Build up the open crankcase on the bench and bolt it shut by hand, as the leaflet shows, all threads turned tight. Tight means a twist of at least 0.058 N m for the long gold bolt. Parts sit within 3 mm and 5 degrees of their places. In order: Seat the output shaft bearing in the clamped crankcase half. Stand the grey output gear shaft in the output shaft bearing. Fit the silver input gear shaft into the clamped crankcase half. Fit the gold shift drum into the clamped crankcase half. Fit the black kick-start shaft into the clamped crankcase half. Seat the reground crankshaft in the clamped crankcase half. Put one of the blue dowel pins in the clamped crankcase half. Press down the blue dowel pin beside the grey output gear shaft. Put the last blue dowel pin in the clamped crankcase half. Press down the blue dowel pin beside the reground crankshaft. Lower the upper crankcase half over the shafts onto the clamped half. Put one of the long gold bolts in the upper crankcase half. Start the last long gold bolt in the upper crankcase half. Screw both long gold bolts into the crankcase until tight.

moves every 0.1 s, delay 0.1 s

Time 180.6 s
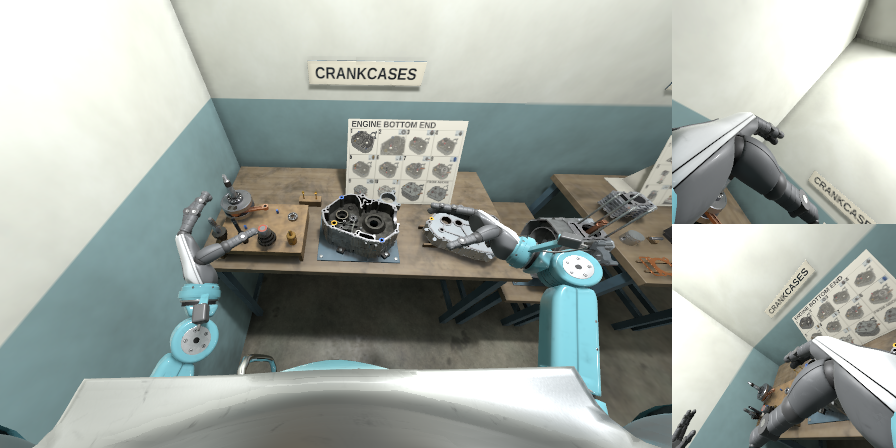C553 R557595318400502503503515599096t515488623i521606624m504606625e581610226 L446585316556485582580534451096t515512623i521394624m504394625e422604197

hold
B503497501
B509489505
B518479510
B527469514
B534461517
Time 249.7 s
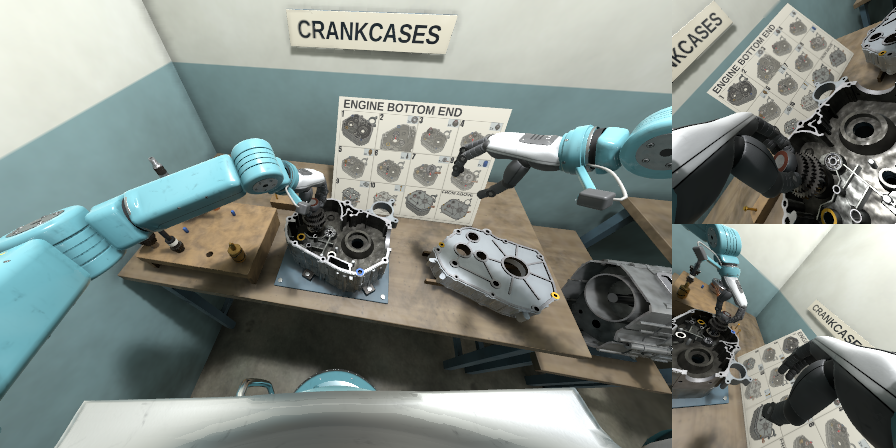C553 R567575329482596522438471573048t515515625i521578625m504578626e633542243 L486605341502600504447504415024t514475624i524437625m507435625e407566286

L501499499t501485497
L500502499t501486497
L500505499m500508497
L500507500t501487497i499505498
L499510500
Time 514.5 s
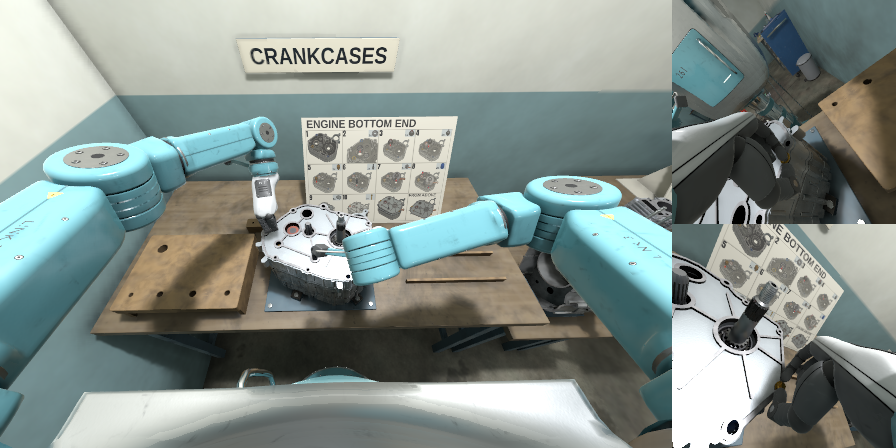C553 R521617309500600500548500588007t517529607i519558607m507545562e580561296 L457617334500600501480499598000t517469607i520451601m507457574e428550298

Ri499505501 Li495472509
Li495470509
Rt501503500i499502501m499499512 Li495468509
Rt501504499i500498499m499499511 Li494466509
Rt501507498i501494498m500500505 Li494466509
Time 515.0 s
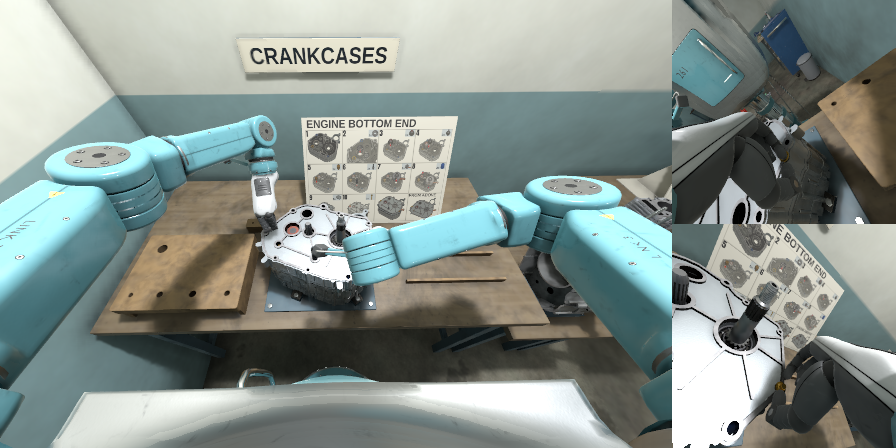C553 R521617308500600500548500588009t517528606i518562607m506543568e580561295 L457617335500600501479499598002t517469606i520447602m507457574e428550298

R501500498500496500500t501508497i501492497m500500497e502492502 L505501488499498500500i494466509
R500500498500477500500t501507497m500500497e515474503 L506501488499479500500i494465509e477500495
R500499500500457500500t501505498i501496499m500500497 L506502489499458500500i494465510e458500490
R501499501500447500500t500498502i498508503m500499504 L507502490499447499500i494464510e445501483
R501499501500444501500i498509503 L509502491499445499500e442500478
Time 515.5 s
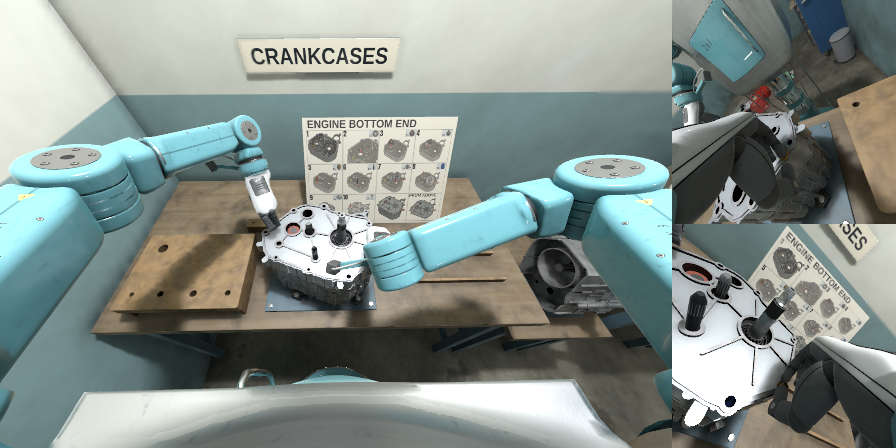C553 R521618309500600500509500600001t518533605i519555605m506543568e586553296 L456617336499600501442499582003t517469606i519445603m507457574e421550297

R501500501500443501500m500501506 L511502492499444499500i494465510e445498474
R502500500500443501500t500498502i500502501 L513502494500444499500i494465509e451496472
R502500500500444500500 L514503497500445499500e461491475
R501501501499447501500i500499500 L514503500500448499500e473483482
R501500504500462502500t499500500e490464505 L515502502500462499500e487483491
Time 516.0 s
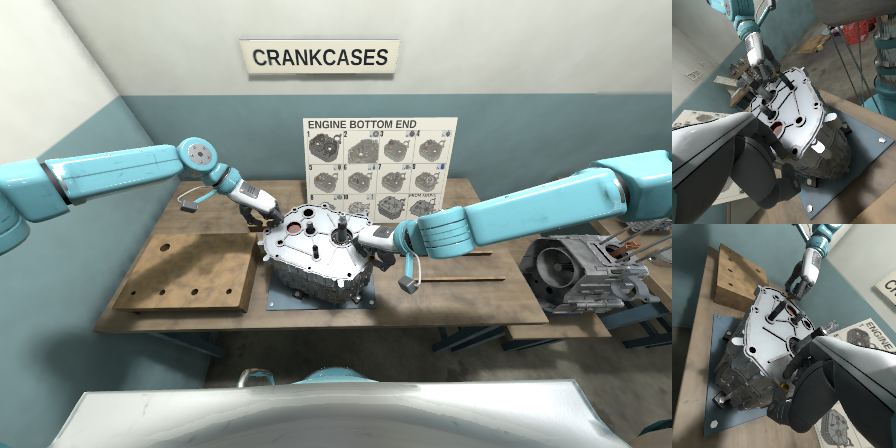C552 R520618309502600500420501561008t518530607i518563608m506544574e604538290 L455617334499600500400499496004t517469606i519444604m507457574e393547285

R502498506500480502500t500501499e490476504 L514502505500479499500e498489499
R503500503500489501500e490481504 L514502507499488500500
R503501503500491500500 L514502507499490500500
R502501503499491500500e484482505 L513502508500490500500e506497506
R502501503499491500500 L513502508500490500500e507491507
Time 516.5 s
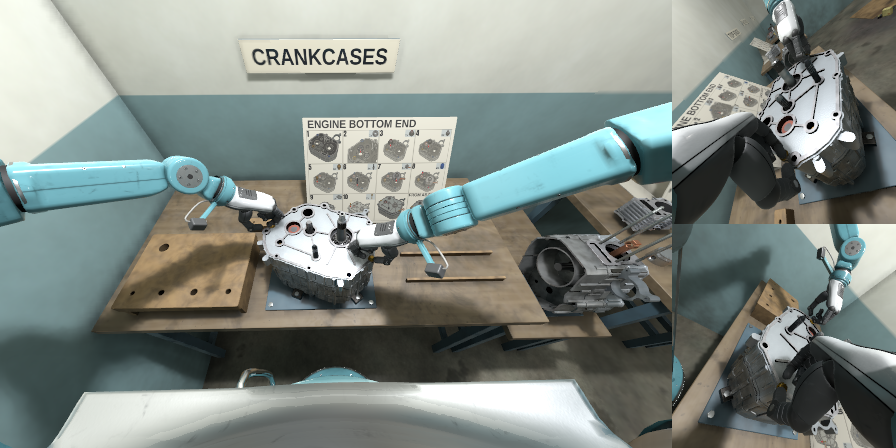C552 R520617310500600501405500531007t518531606i518563608m506544575e598524293 L455617333501600500407501463003t517469606i519445603m507457574e387541280

R503502502499491500500e485484504 L512502509500490501500
R502502502499491500500e481484504 L512501510499491501500
R501502505501492500500e500504500 L512502510499491501500
R501501505501491500500e522525496 L511502510500490500500
R503501503499491501500 L511501510500490501500
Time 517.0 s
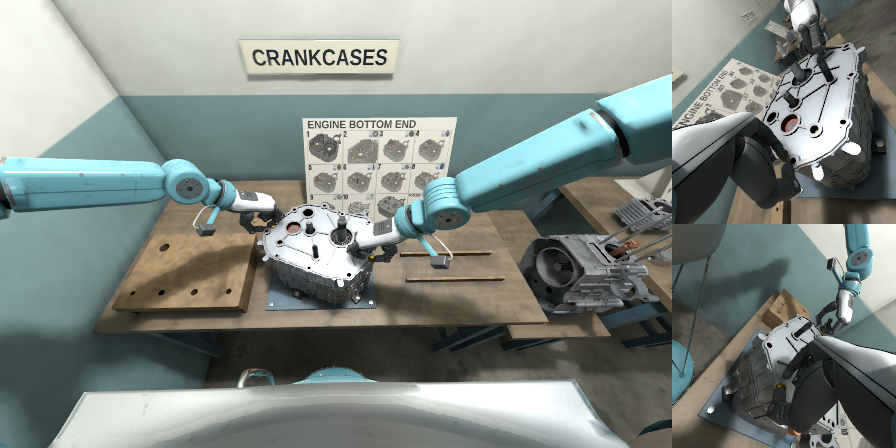C552 R520618310501600501401501517008t518530607i518563608m506544575e592518295 L455617333501600500414500450003t517469606i519446603m507457574e387537281

R502501503499490501500 L511501511499490501500
R501502502499486500500 L510502511499486500500e504504504
R502502502500479500500e512537495 L509502511499479500500e502512502
R502502503500473500500 L509502511499473501500
R502502503499472501500 L508502512500471501500
